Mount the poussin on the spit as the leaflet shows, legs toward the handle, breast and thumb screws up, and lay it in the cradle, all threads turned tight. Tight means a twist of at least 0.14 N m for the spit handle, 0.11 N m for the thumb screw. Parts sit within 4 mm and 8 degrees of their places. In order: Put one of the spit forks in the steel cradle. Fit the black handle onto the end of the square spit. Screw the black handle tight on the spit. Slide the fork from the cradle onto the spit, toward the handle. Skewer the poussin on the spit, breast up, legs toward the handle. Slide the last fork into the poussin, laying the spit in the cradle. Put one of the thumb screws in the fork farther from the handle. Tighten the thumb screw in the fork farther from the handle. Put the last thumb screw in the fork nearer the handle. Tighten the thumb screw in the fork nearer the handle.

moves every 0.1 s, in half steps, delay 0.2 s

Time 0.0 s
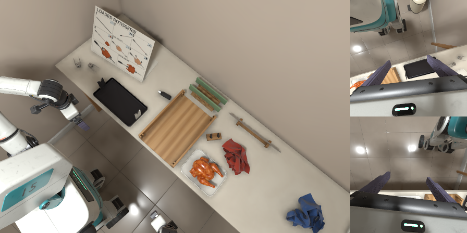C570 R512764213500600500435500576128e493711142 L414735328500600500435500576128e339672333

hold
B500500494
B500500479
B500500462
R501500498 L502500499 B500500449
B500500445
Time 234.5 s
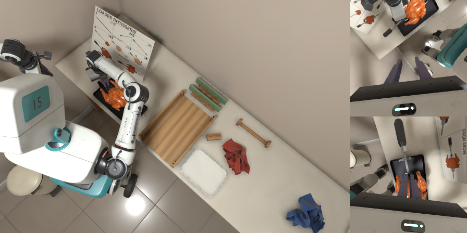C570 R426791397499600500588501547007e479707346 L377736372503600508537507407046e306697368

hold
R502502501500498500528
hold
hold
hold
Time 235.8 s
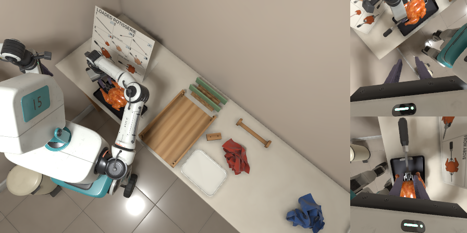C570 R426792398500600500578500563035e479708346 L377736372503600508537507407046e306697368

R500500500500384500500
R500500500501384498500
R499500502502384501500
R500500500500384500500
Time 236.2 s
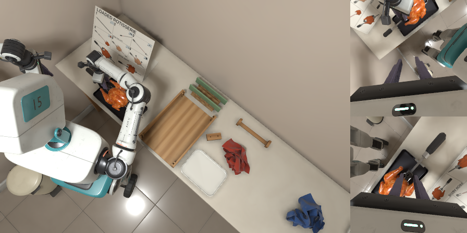C570 R426792397499600500506500600035e481711347 L377736372503600508537507407046e306697368

R500500500501384498500
R500500500501384498500e499508502
R500500500500384500500
R500500500500384500500
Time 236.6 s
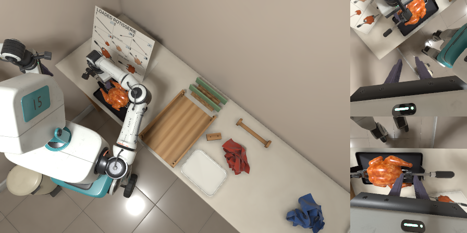C570 R426791397500600500426500567035e482715348 L378736372503600508537507407046e306697368

R501500498500388500500
R500500500500406500500
R500500500500430500465
R500500500500462500500
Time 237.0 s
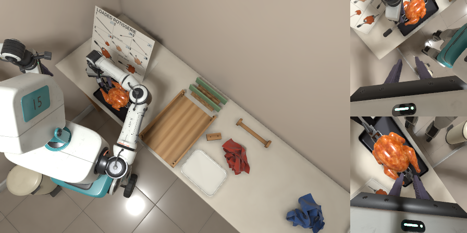C570 R426791397500600500401500487035e483718348 L378736372503600508537507407046e306697368

hold
hold
hold
hold
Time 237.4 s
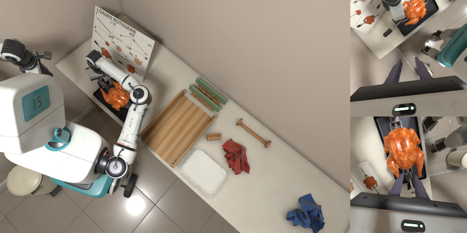C570 R426791397500600500411500455034e483719348 L377736372503600508537507407046e306697368

R500500500500504500500
R500500500500526500500
R500500500500554500500e496486499
R500500500500584500500
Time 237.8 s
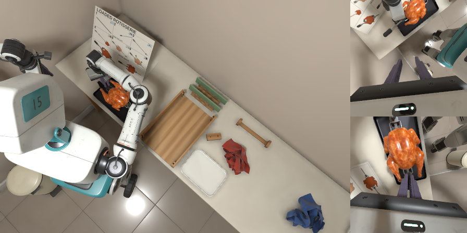C570 R426791397500600500410500456007e483719348 L377736372503600508537507407046e306697368

R499500502500606500500
R499500502500614500500
R499500502500616500500
R501502502500616500500
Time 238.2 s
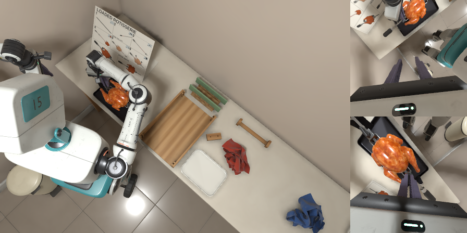C570 R426791397500600500401500514007e482716348 L377736372503600508537507407046e306698368

R501502502500616500500
R501502502501616498500
R502502501501616498500e493476496
R504502501501616498500
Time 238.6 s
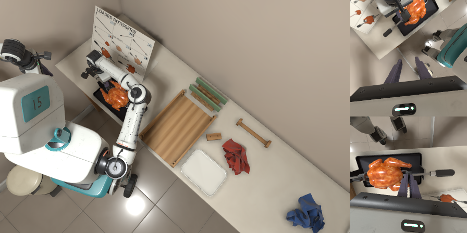C570 R426791397499600499448500586007e482714347 L377736372503600508537507407046e306698368

R504502501501616498500
R504502501501618498500
R502502501500614500500
R502502501500594500500
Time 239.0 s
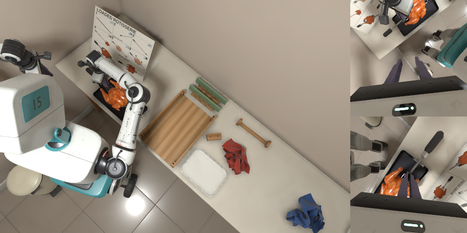C570 R426791397499600500533500594007e480710347 L377736372503600508537507407046e306698368

R501502502500570500500
R501502502501538498500
R502502501501512498500
hold
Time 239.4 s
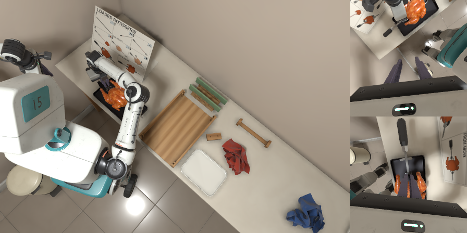C570 R426791397499600501587501549007e479707346 L377736372503600508537507407046e306698368

hold
R502502501500500500528
hold
hold
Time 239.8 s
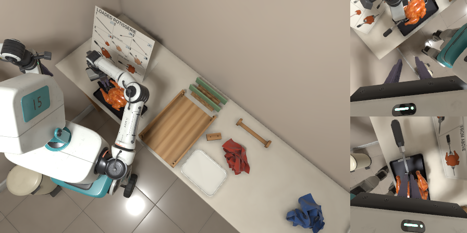C570 R426791397499600501590500545007e479707346 L377736372503600508537507407046e306698368

hold
hold
hold
R498498501500494500500
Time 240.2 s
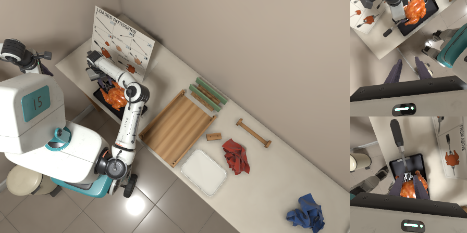C570 R426792397499600501590500544035e479707346 L378736372503600508537507407046e306698368

R499498502500472500500
R500500500500446500500
R501500498500416500500
R500500500501394498500e503512503
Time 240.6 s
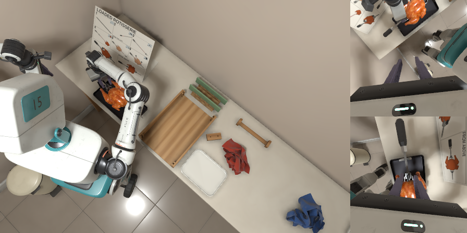C570 R426791398499600501582500557035e479708346 L377736372503600508537507407046e306698368

R500500500501386498500
R500500500500384500500
R500502500500384500500
R500500500500386500500
